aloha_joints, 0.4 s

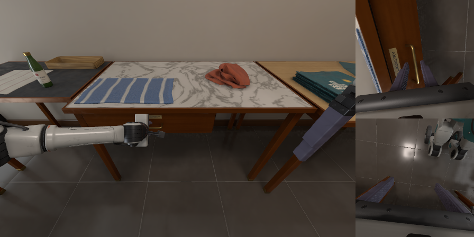R joints -11 116 37 121 -55 96 -136, 320 -320 313, 0 0 -100, 0 100 0, 128. L joints 79 32 -105 93 -155 58 -1, 657 144 60, 76 0 -64, -64 0 -76, 36. Torso joints 208. Base. Head 0 40. Camera 155 0 542, 77 0 -64, 0 -100 0
[1.383, 0.554, -1.828, 1.615, -2.705, 1.005, -0.009, 0.28, -0.196, 2.026, 0.651, 2.110, -0.967, 1.673, -2.374, 1.00, 0.208, 0.000, 0.000, 0.000, 0.000, 0.698]

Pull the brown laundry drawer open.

[1.372, 0.539, -1.827, 1.568, -2.706, 0.975, -0.018, 0.26, -0.196, 2.027, 0.651, 2.110, -0.967, 1.673, -2.374, 1.00, 0.208, 0.000, 0.000, 0.000, 0.000, 0.698]
